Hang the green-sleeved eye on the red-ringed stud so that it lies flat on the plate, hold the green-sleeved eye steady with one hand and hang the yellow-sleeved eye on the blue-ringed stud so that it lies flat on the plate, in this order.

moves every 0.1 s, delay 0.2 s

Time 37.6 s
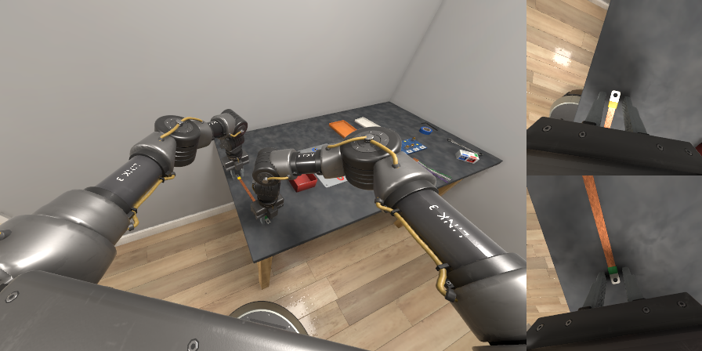C547 R506660337500600500586500552030e557562319 L472660394501600500586500551030e448568341

R500502499500500500470 L500502500500500500470
hold
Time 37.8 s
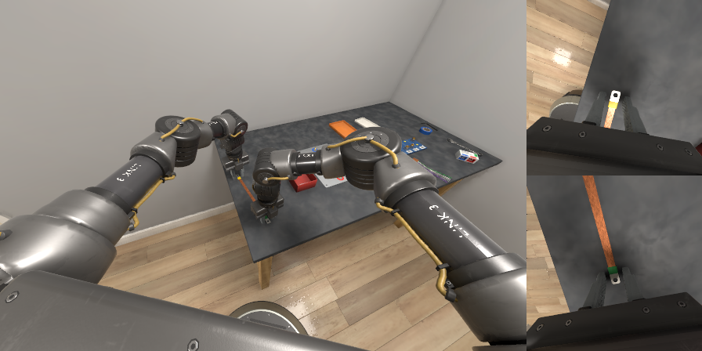C547 R506660337500600500586500552029e557562319 L472660394500600500586500551030e449569341

hold
L501502500
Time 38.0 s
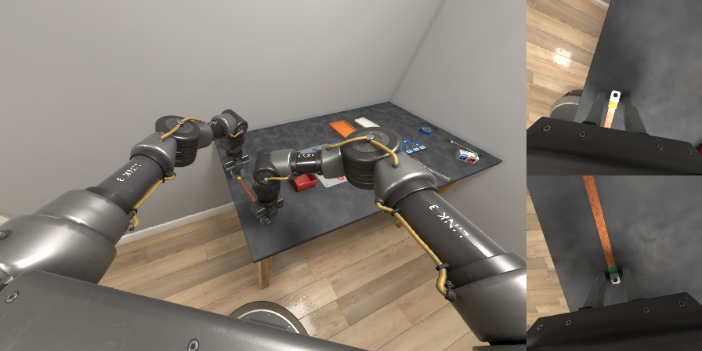C547 R506660337500600500586500552019e557562319 L472660394500600500586500551015e449569342

hold
hold
